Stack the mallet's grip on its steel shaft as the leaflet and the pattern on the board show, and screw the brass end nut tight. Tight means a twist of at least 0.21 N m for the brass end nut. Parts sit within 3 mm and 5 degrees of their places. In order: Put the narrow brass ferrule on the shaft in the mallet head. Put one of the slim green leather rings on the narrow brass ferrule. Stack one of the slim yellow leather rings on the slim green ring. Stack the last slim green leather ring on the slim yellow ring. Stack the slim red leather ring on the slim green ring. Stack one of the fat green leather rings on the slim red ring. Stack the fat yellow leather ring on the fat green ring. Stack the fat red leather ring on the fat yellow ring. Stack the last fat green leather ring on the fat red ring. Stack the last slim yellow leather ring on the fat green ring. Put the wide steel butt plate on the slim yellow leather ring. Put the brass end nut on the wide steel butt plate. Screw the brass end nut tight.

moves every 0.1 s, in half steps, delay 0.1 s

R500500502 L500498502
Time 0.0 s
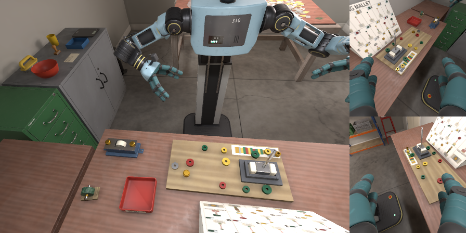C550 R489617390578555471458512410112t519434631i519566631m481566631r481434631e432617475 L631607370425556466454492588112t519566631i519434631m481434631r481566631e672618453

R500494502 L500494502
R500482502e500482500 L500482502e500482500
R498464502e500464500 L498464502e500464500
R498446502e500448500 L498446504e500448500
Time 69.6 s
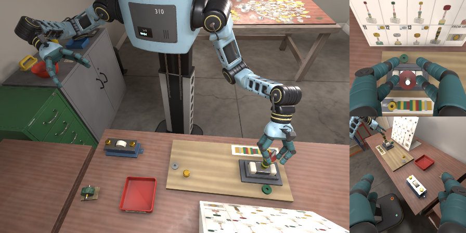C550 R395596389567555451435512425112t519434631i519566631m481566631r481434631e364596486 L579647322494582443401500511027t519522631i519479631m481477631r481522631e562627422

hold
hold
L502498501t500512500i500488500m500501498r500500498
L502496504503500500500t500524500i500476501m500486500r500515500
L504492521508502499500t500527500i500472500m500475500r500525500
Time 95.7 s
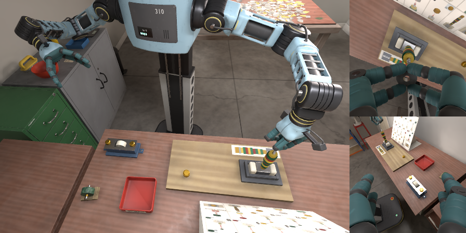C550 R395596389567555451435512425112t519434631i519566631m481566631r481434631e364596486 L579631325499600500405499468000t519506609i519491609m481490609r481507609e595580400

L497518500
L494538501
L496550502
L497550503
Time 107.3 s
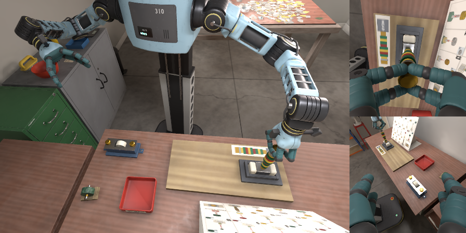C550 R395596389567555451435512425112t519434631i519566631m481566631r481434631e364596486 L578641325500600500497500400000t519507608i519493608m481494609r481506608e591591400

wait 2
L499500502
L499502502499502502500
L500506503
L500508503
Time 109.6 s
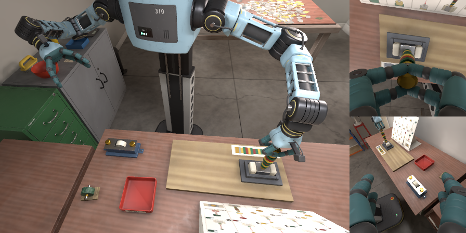C550 R395596389567555451435512425112t519434631i519566631m481566631r481434631e364596486 L579643325499600500400499509000t519507607i519493607m481496608r481504607e594583400

L499500502498630499500
L497502503500630500500
L497502503500630500500
L497502503500630500500
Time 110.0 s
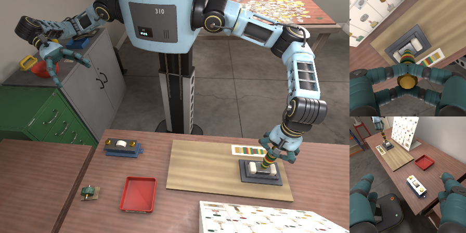C550 R395596389567555451435512425112t519434631i519566631m481566631r481434631e364596486 L579643325500600500443500582000t519507607i519493607m481496607r481504607e595580399

L497502503500624500500
L497500503500588500500
L497500503500546500500
hold
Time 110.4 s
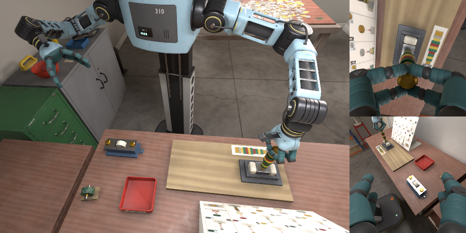C550 R395596389567555451435512425112t519434631i519566631m481566631r481434631e364596486 L579643325499600500493500600000t519507607i519493607m481496607r481504607e595578399

hold
hold
L499502504r500495497
L499502504500492500500t500500499i500502498m500501498r500499498
L497502503500454500500t500506501i500495501m500493501r500507501
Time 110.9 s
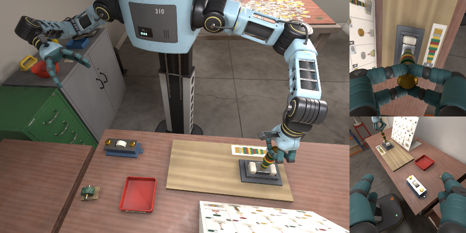C550 R395596389567555451435512425112t519434631i519566631m481566631r481434631e364596486 L579643325499600500497500600000t519507607i519493607m481496607r481504607e595578399

L497502503501410498500t500510502i500491502m500488502r500512502e497514500
L497500503501376498500t500509502i500490502m500488502r500513502
L497500503500364500500t500506501i500491502m500489502r500511502
L500498503500360500500t500502500
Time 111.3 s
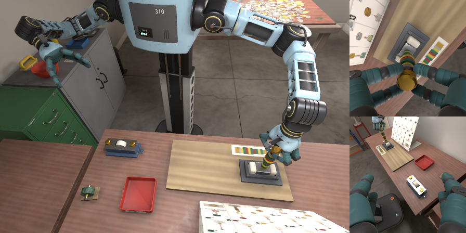C550 R395596389567555451435512425112t519434631i519566631m481566631r481434631e364596486 L578644325499600500448500585015t519516609i519485609m481485609r481515609e595579399

L500500503500362500500i500499500m500499500r500501500
L500498503500362500500e494522501
L500498503500362500500
L500498503501360498500
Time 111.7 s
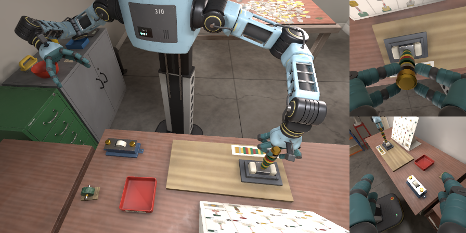C550 R395596389567555451435512425112t519434631i519566631m481566631r481434631e364596486 L578644325499600500402499519019t519517609i519482609m481482609r481518609e594582400

L500500503501360498500
L500500503501362498500e492524501
L499498502500362500500
L500498503500362500500
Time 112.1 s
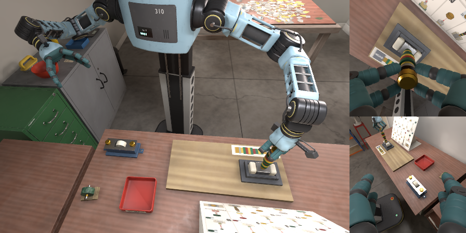C550 R395596389567555451435512425112t519434631i519566631m481566631r481434631e364596486 L579644325499600500419500441018t519517609i519483609m481482609r481518609e593586400

L500498503500362500500e490528502
L500498503501362498500
L499500502501362498500
L499500502501362498500e484532500
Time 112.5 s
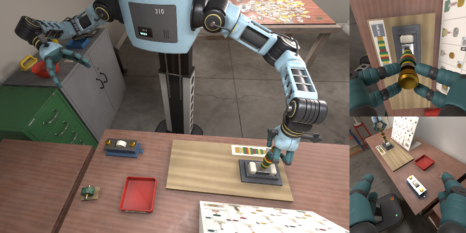C550 R395596389567555451435512425112t519434631i519566631m481566631r481434631e364596486 L579643325499600500489500401018t519517609i519483609m481482609r481518609e592591401

L497500503500362500500
L499498504500362500500
L500498503501362498500
L500498503501362498500
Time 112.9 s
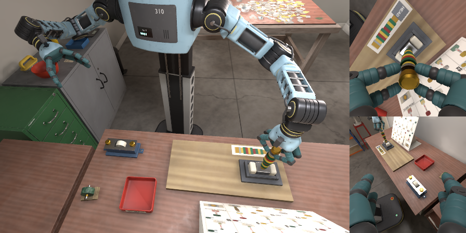C550 R395596389567555451435512425112t519434631i519566631m481566631r481434631e364596486 L578644325499600500565500424018t519517609i519483609m481482609r481518609e589596401

L499500502501362498500e490516497
L499500502500360500500e498502499
L500500503500360500500
L500498503500362500500e503494500
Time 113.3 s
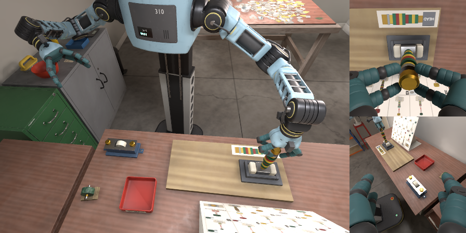C550 R395596389567555451435512425112t519434631i519566631m481566631r481434631e364596486 L578644325500600500600500497018t519517609i519483609m481482609r481518609e587599400

L500498503500362500500
L500498503500362500500
L500500503500368500500
L499500502500408500500
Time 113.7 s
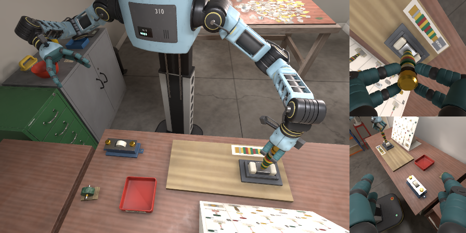C550 R395596389567555451435512425112t519434631i519566631m481566631r481434631e364596486 L578644325500600500570500571018t519517609i519483609m481482609r481518609e587600400

L499498502500452500500
hold
hold
hold
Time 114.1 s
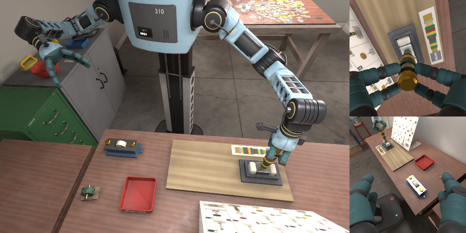C550 R395596389567555451435512425112t519434631i519566631m481566631r481434631e364596486 L578644325500600500545500589018t519517609i519483609m481482609r481518609e585603400

Lt500495500i500505500m500505500r500495500
hold
Lt500495500i500505500m500505500r500495500
L500500503499502502500t500495500i500505500m500505500r500499500
Lt500495500i500505500m500500499r500501500
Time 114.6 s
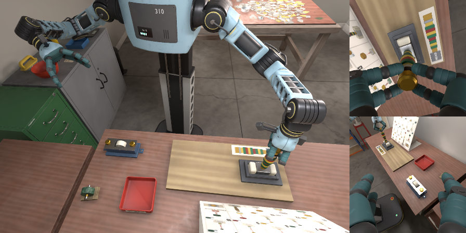C550 R395596389567555451435512425112t519434631i519566631m481566631r481434631e364596486 L578644325500600500545500589007t519511609i519488609m481487610r481514609e585603400

L500500503500510500500t500495500i500505500
L500498503500546500500t500495500i500505500
L500498503500590500500t500499500i500501500m500501500r500499500
L499498502500620500500t500499499i500503498m500505499r500495498
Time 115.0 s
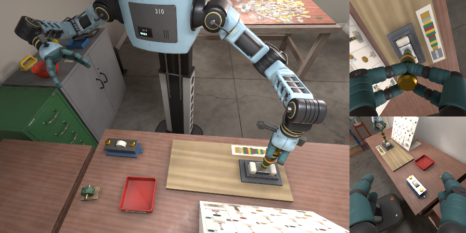C550 R395596389567555451435512425112t519434631i519566631m481566631r481434631e364596486 L578644325500600500558500581000t519506609i519492610m481487609r481515609e585602400

L500498503500632500500t500497497i500506495m500508496r500492496
L500498503500636500500t500495496i500508493m500509494r500491494
L500498503499638502500i500507494e517470501
L500498503499638502500i500507495m500507496
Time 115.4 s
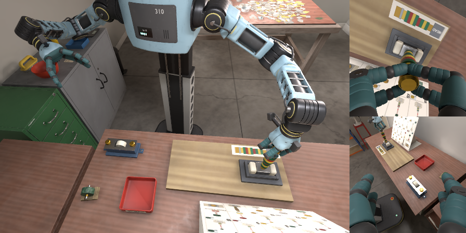C550 R395596389567555451435512425112t519434631i519566631m481566631r481434631e364596486 L578644325500600500599500517000t519505608i519494608m481490608r481512608e589596400

L500496503499636502500m500506496
L499496502498636499500r500493496
L499496502498636499500
L499498502500636500500e508474496
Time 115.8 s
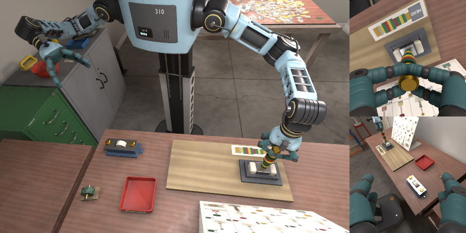C550 R395596389567555451435512425112t519434631i519566631m481566631r481434631e364596486 L579644325500600500574500432000t519505608i519494608m481491608r481511608e592589401

L499498502499636502500
L499498502499638502500
L499498502498638499500
L497498503498638499500e505482497
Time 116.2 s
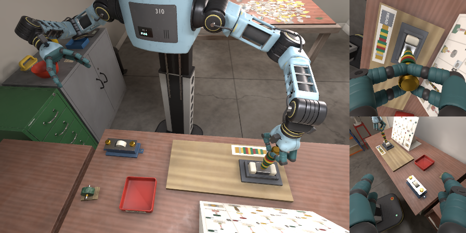C550 R395596389567555451435512425112t519434631i519566631m481566631r481434631e364596486 L579644325499600500511500401000t519505608i519494608m481491608r481511608e593586400

L497496503500636500500
L497498503500636500500
L499498502500636500500
L497498503499636502500
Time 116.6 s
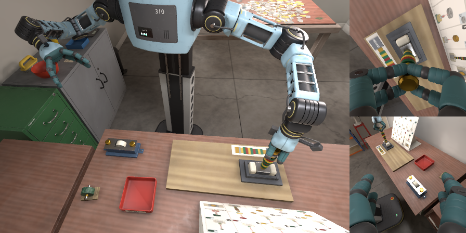C550 R395596389567555451435512425112t519434631i519566631m481566631r481434631e364596486 L579644325500600500436500424000t519505608i519494608m481491608r481511608e594582400

L497498503499636502500
L497498503499638502500
L499498504498638499500e501490498
L499498504498636499500
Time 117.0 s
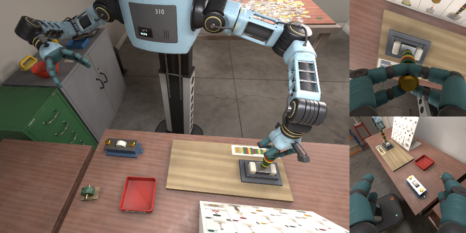C550 R395596389567555451435512425112t519434631i519566631m481566631r481434631e364596486 L579644325499600500400499495000t519505608i519494608m481491608r481511608e595579399

L499498504498636499500
L497498503500636500500
L497498503500638500500
L497498503500636500500
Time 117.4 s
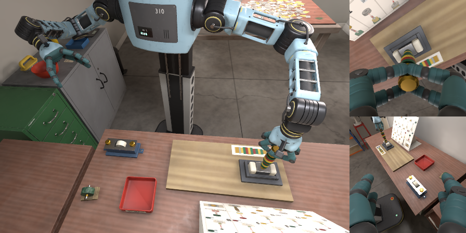C550 R395596389567555451435512425112t519434631i519566631m481566631r481434631e364596486 L579644325500600500427500569000t519505608i519494608m481491608r481511608e595577399

L499498504500630500500
L499496504500592500500
hold
L499498504500516500500
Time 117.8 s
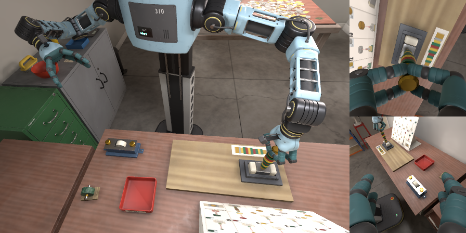C550 R395596389567555451435512425112t519434631i519566631m481566631r481434631e364596486 L578644325500600500487500599000t519505608i519494608m481491608r481511608e595575398

hold
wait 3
Lt500497498
L500498503500492500500t500500499i500502497m500503498r500497497
L500498503500454500500t500507501i500495500m500497500r500502500e499512502
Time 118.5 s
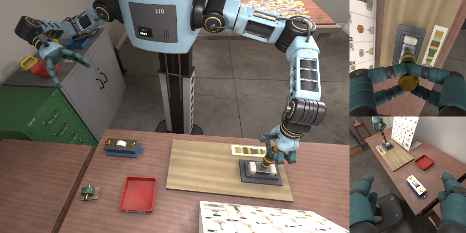C550 R395596389567555451435512425112t519434631i519566631m481566631r481434631e364596486 L578644325500600500490500600000t519505608i519494608m481491608r481511608e595574398

L499498504500410500500t500511501i500490501m500493501r500506501
L499498504500378500500t500511501i500490501m500492501r500506501
L499498504498366499500t500508501m500494501r500505501
L500498503498364499500t500503500r500502500
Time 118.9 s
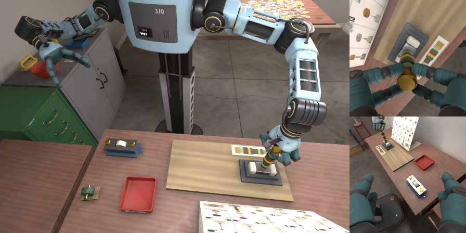C550 R395596389567555451435512425112t519434631i519566631m481566631r481434631e364596486 L578644325499600501450499587012t519515609i519486609m481485609r481515609e595576399

L499498502500364500500m500499500
L500498500500364500500t500499500
L500498503500364500500m500501500e497518503
L500498503500362500500
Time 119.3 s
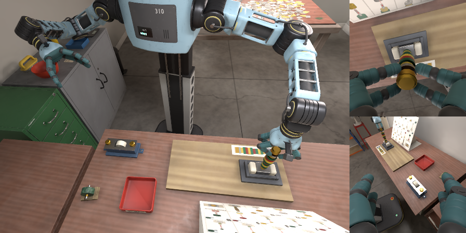C550 R395596389567555451435512425112t519434631i519566631m481566631r481434631e364596486 L578644325499600500403499524018t519518609i519483609m481482609r481517609e595578399

L499498504500362500500
L500498503500364500500
L500500503501364498500
L499498502501364498500e494520501
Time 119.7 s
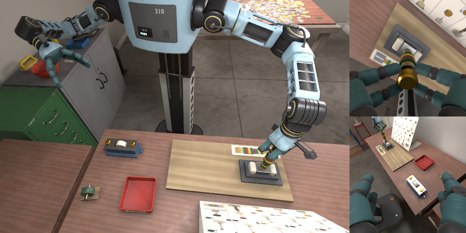C550 R395596389567555451435512425112t519434631i519566631m481566631r481434631e364596486 L578644325499600500416499445018t519517609i519483609m481483609r481517609e595581400

L499498502501362498500
L499500504500364500500
L500498503500364500500
L500500503500364500500
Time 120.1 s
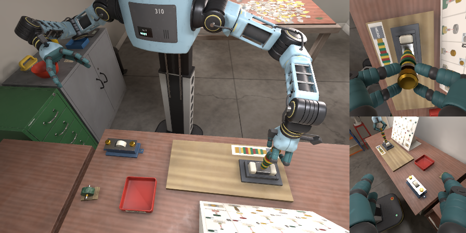C550 R395596389567555451435512425112t519434631i519566631m481566631r481434631e364596486 L578644325499600500482500402018t519517609i519483609m481483609r481517609e594584400

L500498503500364500500e492526501
L500500503501362498500
L500498503501362498500
L499498502500364500500
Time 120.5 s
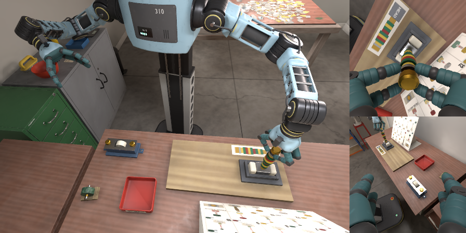C550 R395596389567555451435512425112t519434631i519566631m481566631r481434631e364596486 L579644325499600500559500419018t519517609i519483609m481483609r481517609e593588401

L499498502500364500500e486532501
L499500504500364500500
L499500504500364500500
L500500503500364500500
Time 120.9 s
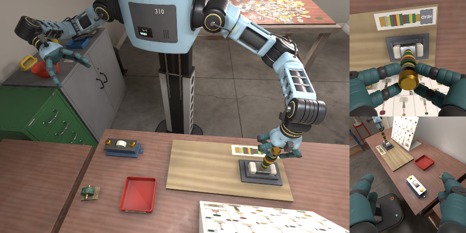C550 R395596389567555451435512425112t519434631i519566631m481566631r481434631e364596486 L578644325500600500599500488018t519517609i519483609m481483609r481517609e590593401

L499498502500364500500
L499498502502362501500
L499500502502370501500e475536495
L500500503500408500500
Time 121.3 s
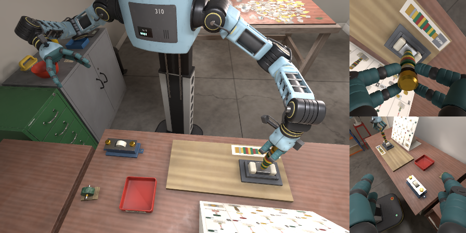C550 R395596389567555451435512425112t519434631i519566631m481566631r481434631e364596486 L578644325500600500577500564018t519517609i519483609m481483609r481517609e588598401

L500500503
L500498503
L500498503500496500500
hold
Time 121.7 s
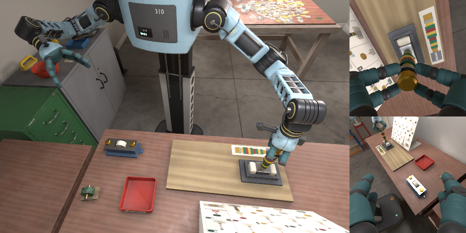C550 R395596389567555451435512425112t519434631i519566631m481566631r481434631e364596486 L578644325500600500545500589018t519517609i519483609m481483609r481517609e585602400

L500498503500500500500
Lt500495500i500505500m500505500r500495500
L499500502500502500500
Lt500495500m500505500r500495500
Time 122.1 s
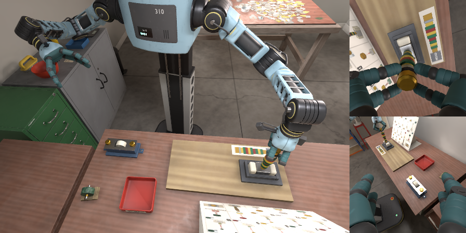C550 R395596389567555451435512425112t519434631i519566631m481566631r481434631e364596486 L578644325500600500545500589012t519514609i519486609m481486609r481514609e585602400

L500500503500502500500t500495500i500505500m500499500r500495500
L500498503t500495500i500505500r500501500
L500498503500502500500t500495500i500505500r500501500
L500498503500526500500t500495500i500505500
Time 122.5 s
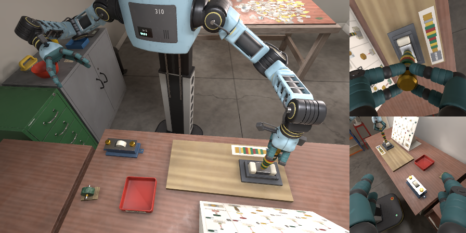C550 R395596389567555451435512425112t519434631i519566631m481566631r481434631e364596486 L578644325500600500546500589002t519509609i519490609m481485609r481512609e585602400

L500498503500568500500i500505500
L500498503500608500500t500499498i500502498m500503498r500497498
L502498501499628502500t500499497i500504496m500506496r500494496
L502500501499636502500t500497496i500506494m500509495r500491494
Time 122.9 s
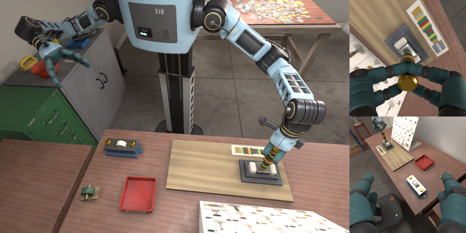C550 R395596389567555451435512425112t519434631i519566631m481566631r481434631e364596486 L578644325500600500578500562000t519506609i519493609m481486609r481513609e587599400

L499498502499636502500e516470500
L499498502498636499500t500496498i500506496r500492496
L497496503498636499500m500504498
L497496503498638499500t500497499m500504498
